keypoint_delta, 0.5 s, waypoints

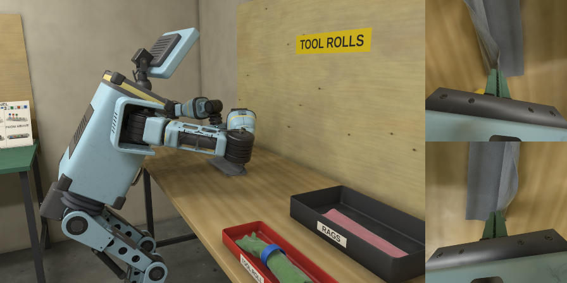R 103 440 1445, -1 97 24, 72 -16 67, 2. L 25 437 1650, 13 98 -18, -99 14 7, 2. Base. Camera 501, -1 24 97, 100 2 0

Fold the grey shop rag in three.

R468522504511504468505504484 L478524475489504534495504518 B500500500
